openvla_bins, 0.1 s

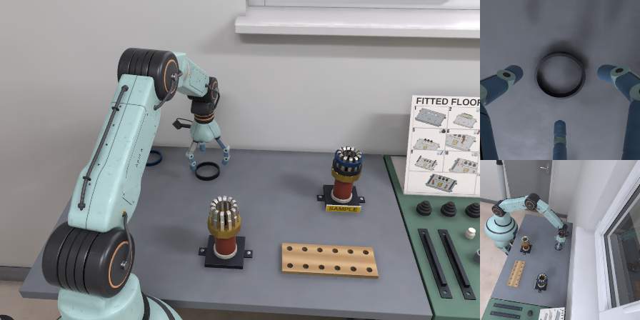R -107 -6 1359, 0 79 62, 68 -45 57, 100, tips 0 -58 147, 50 29 147, -50 29 147. Base. Camera 1755, -1 -79 -62

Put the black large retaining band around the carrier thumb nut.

128 132 131 128 128 128 180 128 128 128 128 128 128 128 128 128 128 128 128
